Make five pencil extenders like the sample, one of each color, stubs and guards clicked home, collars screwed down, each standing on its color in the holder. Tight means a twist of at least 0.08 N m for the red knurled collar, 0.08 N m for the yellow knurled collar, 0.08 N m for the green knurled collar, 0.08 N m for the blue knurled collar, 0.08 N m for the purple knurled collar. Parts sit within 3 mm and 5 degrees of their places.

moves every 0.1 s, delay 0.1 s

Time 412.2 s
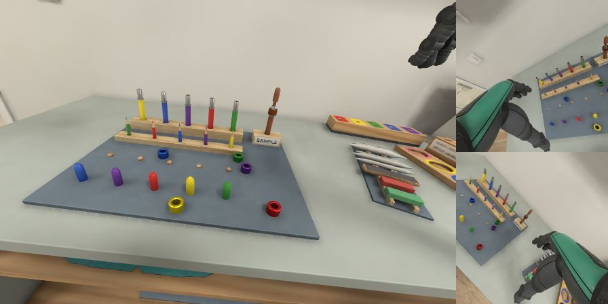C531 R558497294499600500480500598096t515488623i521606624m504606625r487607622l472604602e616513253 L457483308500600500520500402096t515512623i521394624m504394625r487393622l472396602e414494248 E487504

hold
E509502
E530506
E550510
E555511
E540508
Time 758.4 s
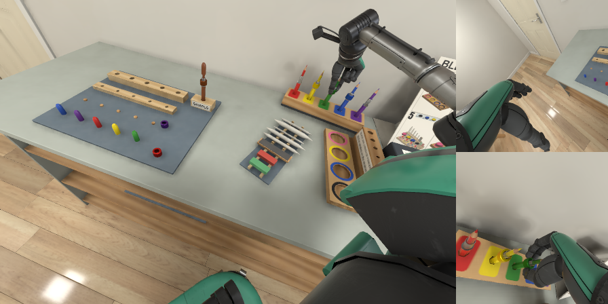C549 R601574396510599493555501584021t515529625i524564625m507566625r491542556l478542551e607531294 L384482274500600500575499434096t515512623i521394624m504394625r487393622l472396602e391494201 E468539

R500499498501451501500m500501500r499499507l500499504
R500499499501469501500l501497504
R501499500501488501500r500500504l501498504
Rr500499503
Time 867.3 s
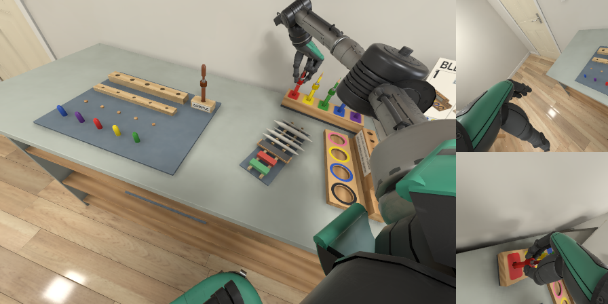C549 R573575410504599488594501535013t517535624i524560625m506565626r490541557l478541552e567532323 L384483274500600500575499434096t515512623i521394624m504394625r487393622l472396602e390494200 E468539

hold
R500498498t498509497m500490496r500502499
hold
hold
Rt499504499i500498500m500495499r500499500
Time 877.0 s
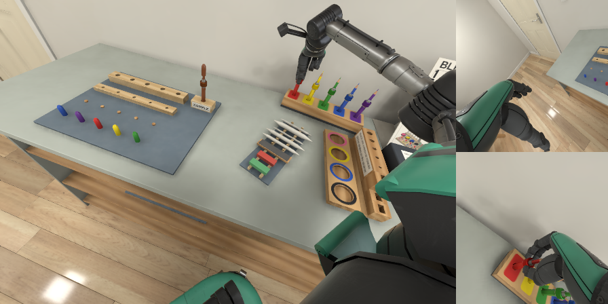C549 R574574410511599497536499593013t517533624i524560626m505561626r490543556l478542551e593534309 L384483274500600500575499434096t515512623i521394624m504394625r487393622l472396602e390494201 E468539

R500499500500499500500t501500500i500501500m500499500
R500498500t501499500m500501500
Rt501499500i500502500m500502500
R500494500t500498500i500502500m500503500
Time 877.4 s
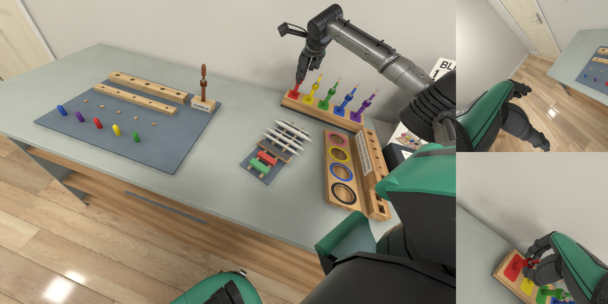C549 R574574410511599497535499594017t518531625i524562626m505563626r490543556l478542551e593534309 L384483274500600500575499434096t515512623i521394624m504394625r487393622l472396602e390494200 E468539

R500489499t500497500i500503500m500503500
R500478499t500497500i500503500m500504500
R500467500t499498500i499503500m500502500r500499502l500499501
R501460499t498499500r500498506l501498505
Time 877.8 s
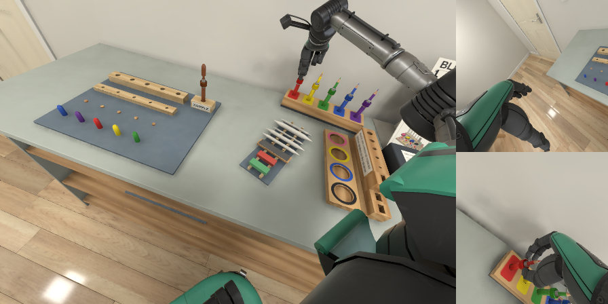C549 R574565410511599497535499594024t518528625i524566626m505567626r490543556l478542551e593533310 L384483274500600500575499434096t515512623i521394624m504394625r487393622l472396602e390494200 E468539

R502460497i499500500m501499500r500498504l500499504
R507470487r501497504l500499503
R515484475t499500500r501498504l500500502
R516495476
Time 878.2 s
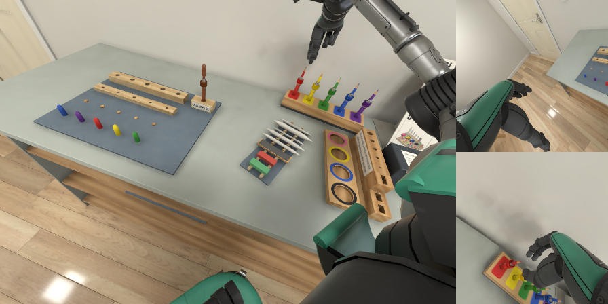C549 R577553404511599498535498594024t516528625i523566626m506566626r490540562l478540555e596531307 L384483274501600500575499434096t515512623i521394624m504394625r487393622l472396602e391494200 E468539

R509499487r500500502
Rr499500502l500500502
hold
hold
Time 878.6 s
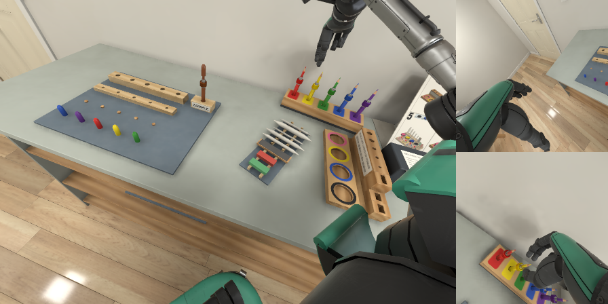C549 R579553401511599497535499594024t515528625i523566626m506566626r490539565l478540558e599531304 L384483274500600500575499434096t515512623i521394624m504394625r487393622l472396602e390494200 E468539

Rr500501501l501500501
hold
R501499499
Rl500499501
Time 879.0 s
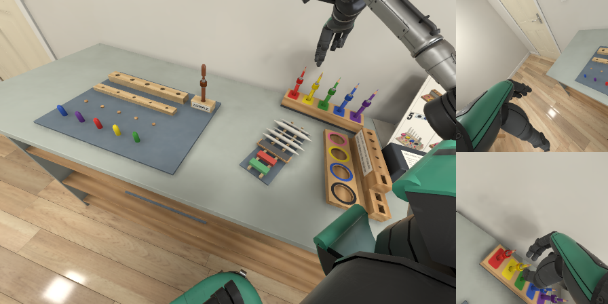C549 R579553401511599497535499594024t515528625i523566626m506566626r490540566l479540559e598531305 L384483274500600500575500434096t515512623i521394624m504394625r487393622l472396602e390494200 E468539

R500499500
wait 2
B501501499
B504504494
B511510485
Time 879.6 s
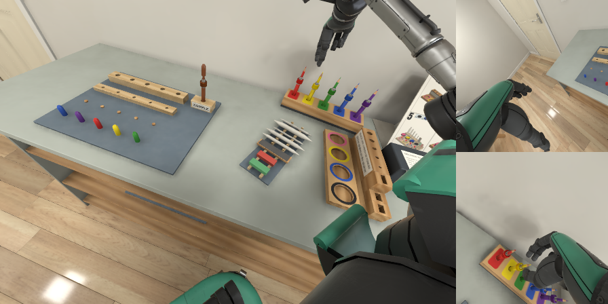C549 R579553401511599497535499594024t515528625i523566626m506566626r490540566l478539559e598531304 L384482274500600500575500434096t515512623i521394624m504394625r487393622l472396602e390494201 E468539

B518516476
B525522467
B531527460
B536531454
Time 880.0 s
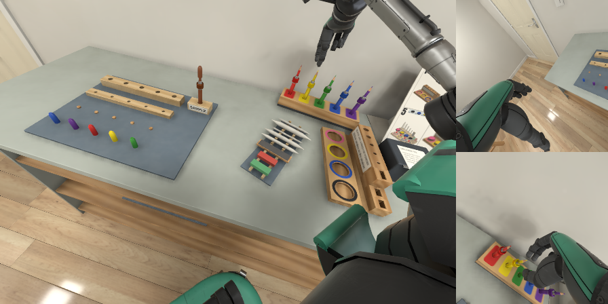C549 R579553401511599497535499594024t515528625i523566626m506566626r490540566l478539559e597531304 L384483274500600500575500434096t515512623i521394624m504394625r487393622l472396602e388494203 E468539

B538533450
B539533449
B538532450
B535530454
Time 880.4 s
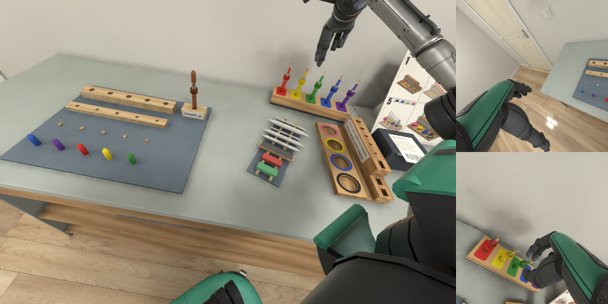C549 R579553401511599497535499594024t515528625i523566626m506566626r490540566l478539559e598531304 L384483274501600500575499434096t515512623i521394624m504394625r487393622l472396602e388494204 E468539

B530527459
B525522467
B519517476
B511510485
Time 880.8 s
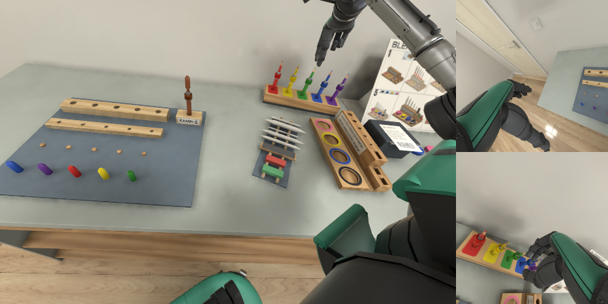C549 R579553401511599497535499594024t515528625i523566626m506566626r490540566l478539559e599531304 L384483274501600500575499434096t515512623i521394624m504394625r487393622l472396602e390494202 E468539

hold
hold
hold
hold
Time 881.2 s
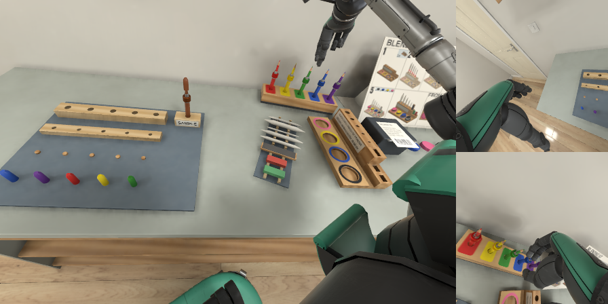C549 R579553401511599497535499594024t515528625i523566626m506566626r490540566l478539559e598531305 L384482274500600500575500434096t515512623i521394624m504394625r487393622l472396602e390494201 E468539

hold
hold
hold
hold
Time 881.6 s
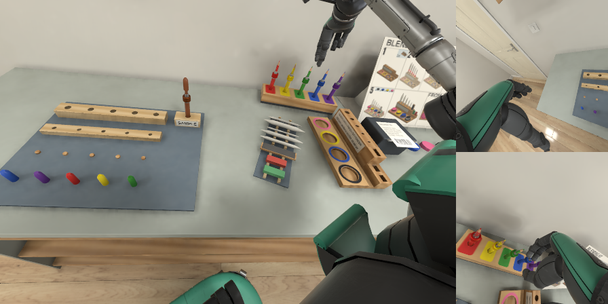C549 R579553401511599497535499594024t515528625i523566626m506566626r490540566l478539559e599531304 L384483274501600500575499434096t515512623i521394624m504394625r487393622l472396602e391494200 E468539

R481503487500497501500
R460507475500494501500
R451509469500492501500
R451509469499492501500
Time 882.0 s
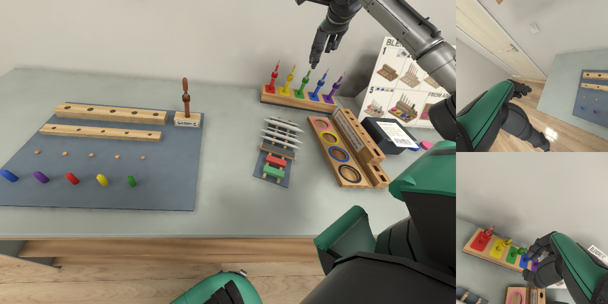C549 R569555395511599498530498595024t515528625i523566626m506566626r490540566l478539559e601531302 L384483274500600500575499434096t515512623i521394624m504394625r487393622l472396602e390494200 E468539

R451509470499493502500
R451509470499493502500
R451509470499492502500
R451509469499492502500
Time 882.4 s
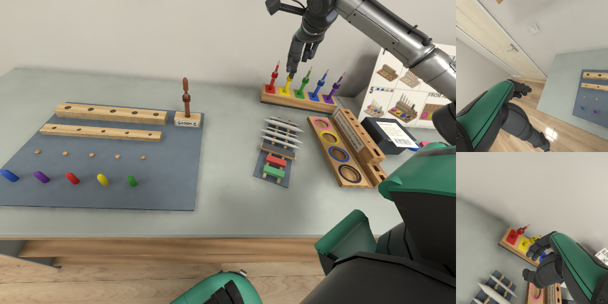C549 R548559382509600499519499598024t515528625i523566626m506566626r490540566l478539559e601532302 L384483274500600500575499434096t515512623i521394624m504394625r487393622l472396602e390494200 E468539

R451508469499492502500
R452508470499492502500
R451509470499492502500e486500513
R452509470499493501500
